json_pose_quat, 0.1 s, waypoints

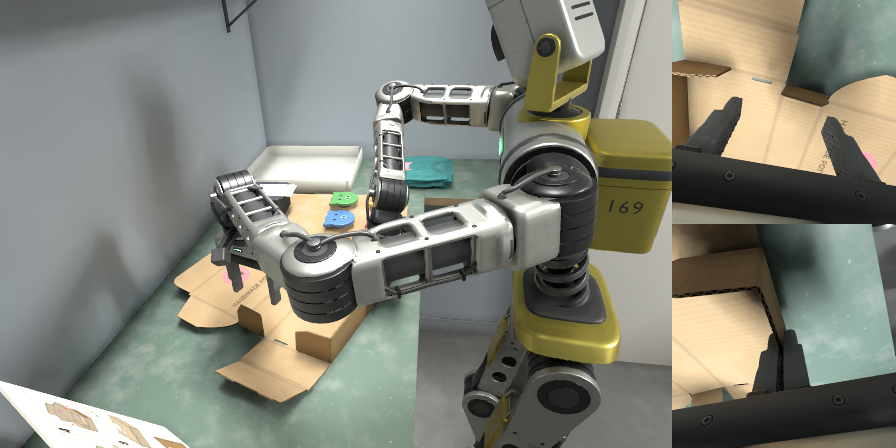R 331 56 57, 14 29 -95, -97 21 -8, 3. L 520 184 126, -1 0 -100, 98 -20 -1, 80. Base. Camera 142 763 643, 30 -82 -50, -95 -30 -6
{"right": {"position": [0.331, 0.056, 0.057], "rotation": [0.147, -0.623, 0.765, 0.068], "gripper": 0.003}, "left": {"position": [0.520, 0.184, 0.126], "rotation": [0.002, -0.775, -0.632, 0.002], "gripper": 0.080}, "base": [0.000, 0.000, 0.000]}

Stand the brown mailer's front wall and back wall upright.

{"right": {"position": [0.336, 0.057, 0.053], "rotation": [0.124, -0.618, 0.769, 0.101], "gripper": 0.000}, "left": {"position": [0.548, 0.178, 0.102], "rotation": [0.000, -0.777, -0.630, 0.000]}}
